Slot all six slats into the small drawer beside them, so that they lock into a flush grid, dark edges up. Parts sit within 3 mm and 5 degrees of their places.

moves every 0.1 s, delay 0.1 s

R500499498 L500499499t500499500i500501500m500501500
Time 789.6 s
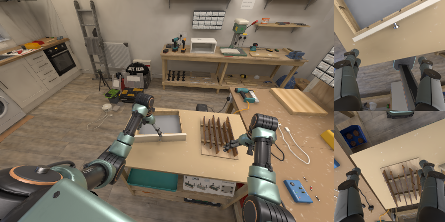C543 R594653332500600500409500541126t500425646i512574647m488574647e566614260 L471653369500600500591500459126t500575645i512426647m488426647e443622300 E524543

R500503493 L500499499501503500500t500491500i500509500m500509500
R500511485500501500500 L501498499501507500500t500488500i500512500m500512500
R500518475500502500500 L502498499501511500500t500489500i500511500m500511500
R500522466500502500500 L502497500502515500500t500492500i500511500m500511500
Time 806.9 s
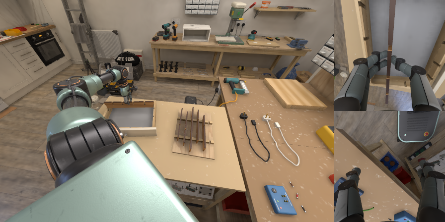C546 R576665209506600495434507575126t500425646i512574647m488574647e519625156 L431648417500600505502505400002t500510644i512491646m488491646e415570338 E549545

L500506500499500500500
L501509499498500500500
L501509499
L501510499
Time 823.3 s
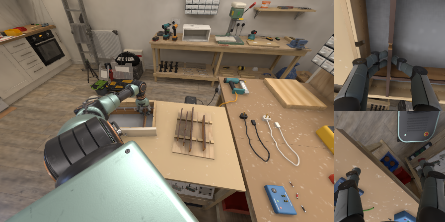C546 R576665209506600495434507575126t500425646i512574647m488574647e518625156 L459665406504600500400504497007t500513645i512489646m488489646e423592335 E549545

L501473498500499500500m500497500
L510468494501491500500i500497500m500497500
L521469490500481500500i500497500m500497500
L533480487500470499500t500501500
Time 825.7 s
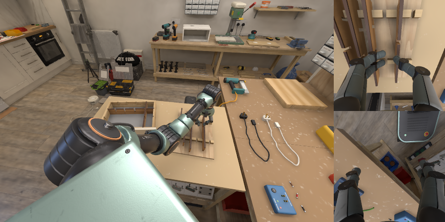C546 R576665209506600495434507575126t500425646i512574647m488574647e517625156 L553652371499600500598501478016t500517645i512484646m488484646e496613318 E549545

L511511495
L504508498
hold
hold
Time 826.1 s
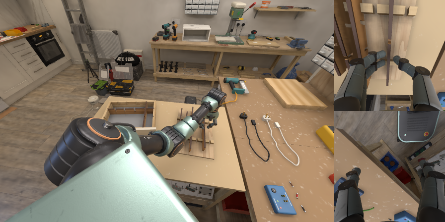C546 R576665209506600496434507575126t500425646i512574647m488574647e518625156 L558656369500600500598501481016t500517645i512484646m488484646e501612316 E549545

hold
hold
hold
L498500500
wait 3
L499508499500499500500
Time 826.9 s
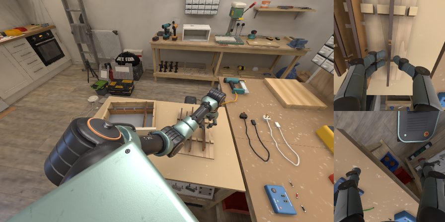C546 R576665209506600496434507575126t500425646i512574647m488574647e518625156 L558656369500600500598500481016t500517645i512484646m488484646e501612316 E549545

L498517499t500497500i500503500m500503500
L498520499t500496500i500504500m500504500
L499515500m500504500
L500508499t500496500i500504500m500504500
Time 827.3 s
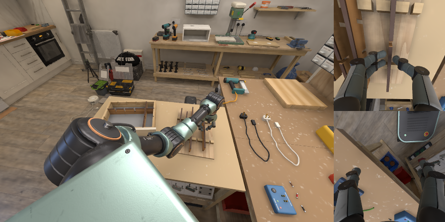C546 R576665209506600496434507575126t500425646i512574647m488574647e518625156 L558663369500600500598500482012t500515645i512486646m488485646e500613315 E549545

L500502499t500496500i500504500m500504500
Li500504500m500504500
Lt500501500i500499500m500502500
Lt500493497i500505498m500505498
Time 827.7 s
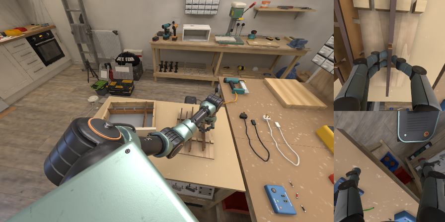C546 R576665209506600496434507575126t500425646i512574647m488574647e518625156 L558665369500600500598500482006t500512646i512489647m488489647e500613315 E549545

L499497500t500484493i500511495m500511495
L499487499t500478488i500516492m500516492
L499475499t500480489
L499465499i500517492m500517492
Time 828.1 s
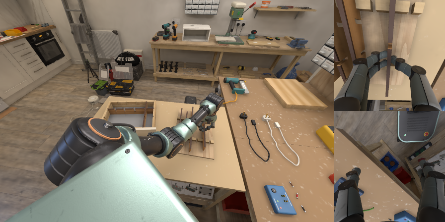C546 R576665208506600495434507575126t500425646i512574647m488574647e518625156 L558661369500600500598500482002t500510644i512490646m488490646e500613315 E549545

L499460499t500481490
L500464499499500500500
L500472499i500516493
L499484500
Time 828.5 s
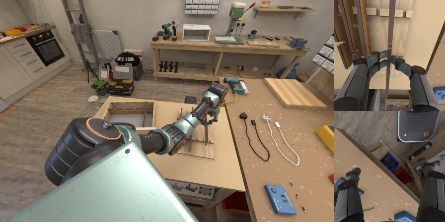C546 R576665209506600496434507575126t500425646i512574647m488574647e518625156 L558646369500600500598500482002t500509644i512490646m488490646e501611317 E549545

hold
L499498499
hold
B500500501
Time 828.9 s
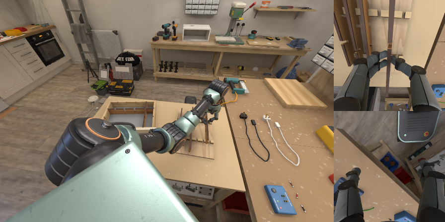C546 R576665209506600496434507575126t500425646i512574647m488574647e518625156 L558644369500600500598500482002t500509644i512490646m488490646e502609318 E549545

B499501511
B497503528
B495505545
B493505553
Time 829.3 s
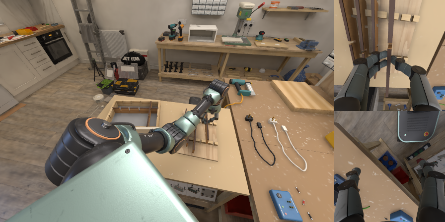C545 R575665209506600496434507575126t500425646i512574647m488574647e516625156 L557644369499600500598500482002t500509644i512490646m488490646e503609318 E549545

B493505555
B495505546
B497503530
hold
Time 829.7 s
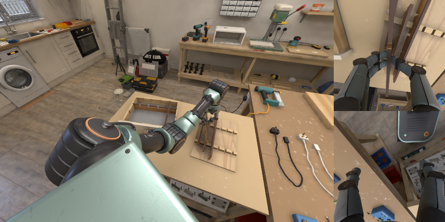C546 R576665208506600495434508575126t500425646i512574647m488574647e518625155 L558644369500600500598500482002t500509644i512490646m488490646e504610318 E549545

hold
hold
hold
hold
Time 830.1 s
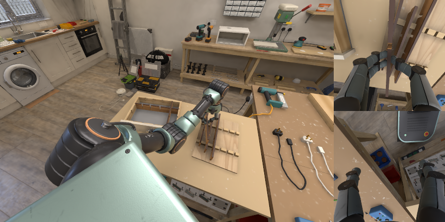C545 R576665209506600496434507575126t500425646i512574647m488574647e517625156 L558644369500600500598500482002t500509644i512490646m488490646e501609318 E549545

hold
hold
hold
L491499506500502500500
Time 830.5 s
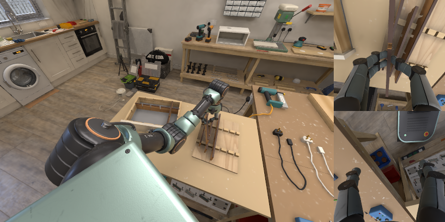C546 R576665208506600495434507575126t500425646i512574647m488574647e518625156 L558644369500600500598500482002t500509644i512490646m488490646e502609318 E549545

L480499514500506500500
L470499521500516500500
L464499526500526499500
L462499528500533499500
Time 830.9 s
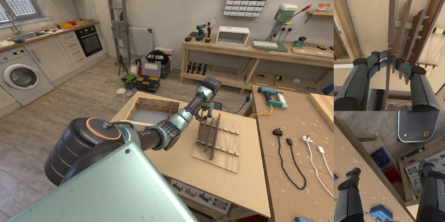C546 R576665209506600496434507575126t500425646i512574647m488574647e518625156 L549644376500600500594500466002t500509644i512490646m488490646e496610322 E549545

L462499527500537499500
L464499525500538499500
L462499524501540500500
L462498522501539500500
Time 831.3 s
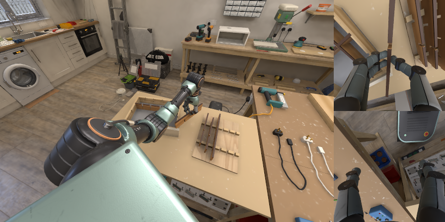C546 R576665208506600496434507575126t500425646i512574647m488574647e518625156 L533644388501600499562499421002t500509644i512490646m488490646e483609331 E549545

L461498522500539499500
L461499521500539499500
L460499519501539499500
L460499518501539499500
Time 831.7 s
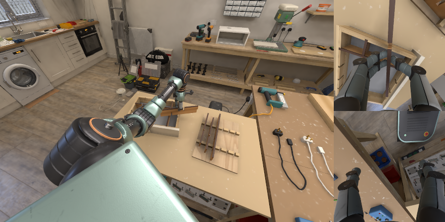C546 R576665208506600496434507575126t500425646i512574647m488574647e518625156 L516644398502600499507499400002t500509644i512490646m488490646e470606336 E549545

L460499517501539500500
L460498516501539500500
L458498514501540499500
L459498513501539499500
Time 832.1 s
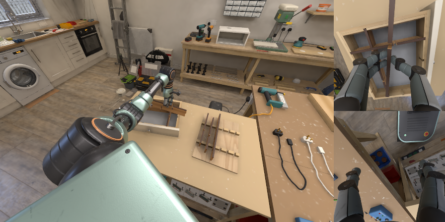C546 R576665209506600495434507575126t500425646i512574647m488574647e518625156 L498644406502600499450500413002t500509644i512490646m488490646e457602340 E549545

L457499512501539499500
L458499511501539499500
L457498510502539499500
L456498508502539500500
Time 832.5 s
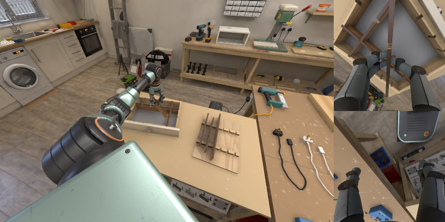C546 R576665209506600495434507575126t500425646i512574647m488574647e518625156 L480644412503600499410503456002t500509644i512490646m488490646e444596342 E549545

L456498507502538500500
L455499507501533499500
L455500507501527499500
L462502505501517500500
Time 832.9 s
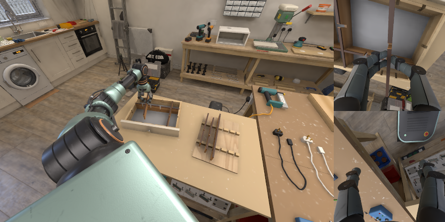C546 R576665209506600495434507575126t500425646i512574647m488574647e518625156 L460645416504600499400504507002t500509644i512490646m488490646e432588342 E549545

L470505503501509501500
L481508502
L490510500500501500500
L497507499
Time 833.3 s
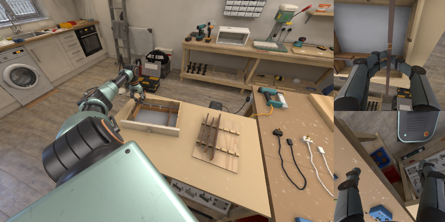C546 R576665209506600495434507575126t500425646i512574647m488574647e519625156 L449648418504600499402504519002t500509644i512490646m488490646e427584341 E549545

L499501499
hold
hold
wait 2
L501498498
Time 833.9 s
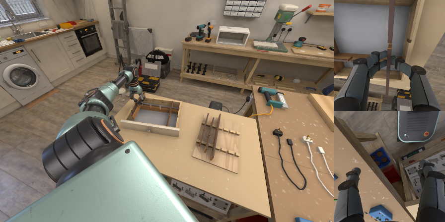C546 R576665209506600495434507575126t500425646i512574647m488574647e519625156 L448649418504600499402504519002t500509644i512490646m488490646e428585341 E549545

hold
L500497498
L500497498
L500498498t500482491m500518492
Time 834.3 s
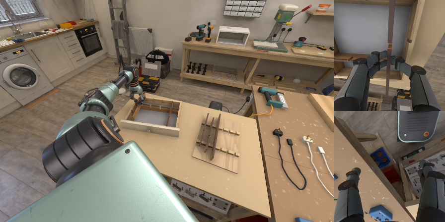C546 R576665209506600495434507575126t500425646i512574647m488574647e519625156 L448649418504600499402504519002t500509644i512490646m488490646e428585341 E549545

hold
L500499498500500499500
L500498498499500499500
L499499499498500499500
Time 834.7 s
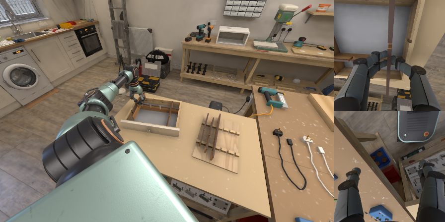C546 R576665209506600495434507575126t500425646i512574647m488574647e519625156 L448649418504600499402504519002t500510645i512490646m488491646e427585341 E549545

L500501499
L500504498
L500507498
L500509498
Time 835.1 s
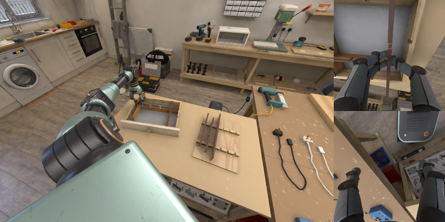C546 R576665209506600495434507575126t500425646i512574647m488574647e518625156 L448650418505600497402506519002t500510645i512490646m488491646e429586341 E549545

L500510498
L500510499
L500508499
L500504498
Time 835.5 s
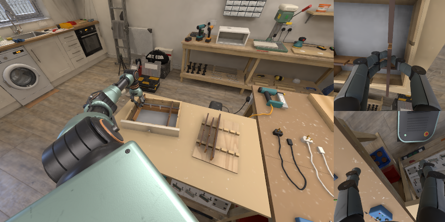C546 R576665209506600495434507575126t500425646i512574647m488574647e519625156 L448655418505600497402506519002t500510645i512490646m488491646e432588341 E549545

L500500498
hold
hold
L500499500
